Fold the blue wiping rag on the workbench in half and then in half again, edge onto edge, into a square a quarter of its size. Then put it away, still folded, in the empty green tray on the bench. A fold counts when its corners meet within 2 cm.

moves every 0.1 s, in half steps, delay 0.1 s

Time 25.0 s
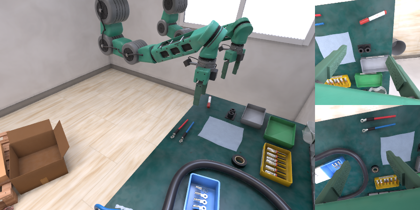C535 R549606405499600500540500592076e478574459 L604614476500600501585500553084e546579546

R559538510500460498500 L500530444498534500500
R555544510500460498500 L500534446498534500500
R553546508500458498500 L501536450500534500500
R549552507500458500500 L499542450500534500500
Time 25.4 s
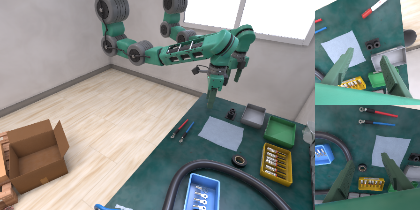C535 R560614407500600500513500599062e484576457 L604620466500600501595500532062e550579539

R545554507500460500500 L499546454498534500500
R541556508500460498500 L499548458498534498500
R539558506500460498500 L500550462498534498500
R535562506500458498500 L498554464498534500500
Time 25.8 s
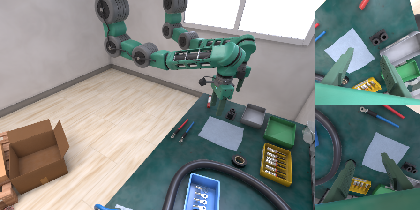C535 R569625408500600500485500599062e489578456 L603630457500600500600500509062e551581534

R533562504500458498500 L500554466498534500500
R527566505500458498500 L501554470500534500500
R525566503500460498500 L499558474500534500500
R521568504500460500500 L502560478498534500500
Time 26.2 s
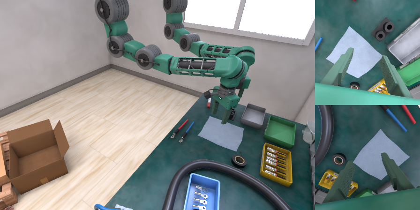C535 R575640409500600501454499589062e493580456 L603642450499600501598501482062e553582530

R518568502498460500500 L500562480498534498500
R514568502498460498500 L500560484498534498500
R512570501500460498500 L498562486500534500500
R508570501500458498500 L501562490500534500500
